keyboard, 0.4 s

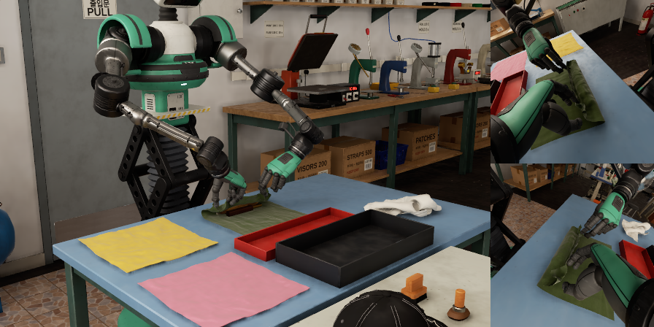R -68 497 1591, -22 94 26, 77 0 64, 36, tips 15 21 124, 24 72 125, 6 72 125, -10 40 66, -22 39 59. L 73 497 1708, -22 94 24, 73 0 69, 35, tips 15 -22 125, 24 -72 126, 6 -72 125, -10 -41 66, -22 -39 59. Base. Camera 555, 0 23 97, 100 1 0

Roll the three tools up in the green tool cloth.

R> a4 r8 s10 k5 e10 L> d11 r9 w3 k1 q10 l4
